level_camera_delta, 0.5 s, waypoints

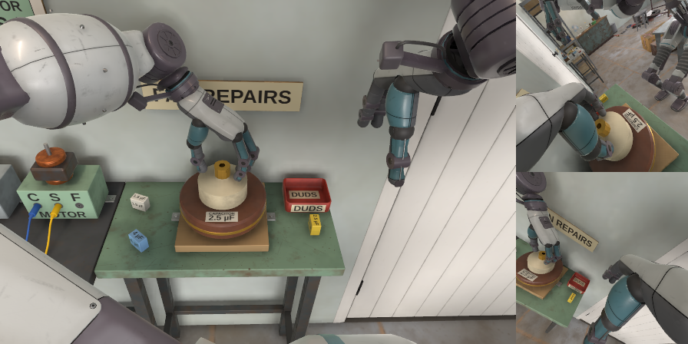R 201 312 437, 0 100 0, -3 0 100, 119, tips 21 -14 152, 30 130 154, 6 130 155. L -59 476 562, 0 100 0, -99 0 13, 57, tips 22 -19 153, 34 -96 155, 9 -96 154. Base. Camera 1432, 3 65 76, 100 -4 0

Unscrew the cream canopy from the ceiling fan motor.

R500500500500500500500t500500500 L503500502500498500482t500490500i500511500m500510500 B500500500
